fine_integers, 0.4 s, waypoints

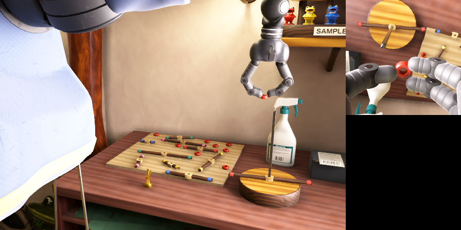R 666 -426 319, 9 6 -99, -21 98 4, 13, tips 0 -20 158, 15 15 160, -15 15 160. Base. Camera -331 -591 524, 87 42 -27, 43 -90 0
66607,-42558,31861,-3115,30234,809,1270,0,-2011,15834,1517,1538,16028,-1517,1480,16027,0,0,0

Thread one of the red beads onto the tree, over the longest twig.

65640,-46112,31926,-2791,30301,682,1055,0,-1953,15772,1517,1458,15994,-1517,1402,15993,5,2,7
